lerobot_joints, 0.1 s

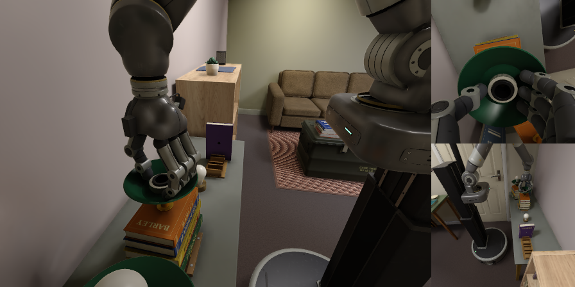R joints -3 35 24 106 -32 51 -140, 551 200 244, 0 0 -100, -96 28 0, 54, tips 0 -40 176, 30 37 179, 0 37 178, -30 37 178. Torso joints 902. Base. Camera 385 532 510, 13 -88 -46, -99 -16 2
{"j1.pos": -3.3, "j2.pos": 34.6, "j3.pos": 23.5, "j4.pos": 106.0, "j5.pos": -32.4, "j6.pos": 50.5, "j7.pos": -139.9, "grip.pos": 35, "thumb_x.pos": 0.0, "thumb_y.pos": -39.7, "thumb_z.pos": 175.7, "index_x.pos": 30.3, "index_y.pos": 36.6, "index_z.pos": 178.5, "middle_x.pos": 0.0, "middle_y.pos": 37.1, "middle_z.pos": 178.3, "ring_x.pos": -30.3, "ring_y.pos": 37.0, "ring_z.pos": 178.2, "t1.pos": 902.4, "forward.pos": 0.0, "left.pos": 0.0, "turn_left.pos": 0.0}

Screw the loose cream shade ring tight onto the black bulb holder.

{"j1.pos": -2.5, "j2.pos": 35.4, "j3.pos": 24.5, "j4.pos": 105.6, "j5.pos": -33.6, "j6.pos": 50.6, "j7.pos": -144.5, "grip.pos": 23, "thumb_x.pos": 0.0, "thumb_y.pos": -32.6, "thumb_z.pos": 175.2, "index_x.pos": 30.3, "index_y.pos": 29.4, "index_z.pos": 178.0, "middle_x.pos": 0.0, "middle_y.pos": 30.7, "middle_z.pos": 177.9, "ring_x.pos": -30.3, "ring_y.pos": 30.8, "ring_z.pos": 177.7, "t1.pos": 902.3, "forward.pos": 0.0, "left.pos": 0.0, "turn_left.pos": 0.0}
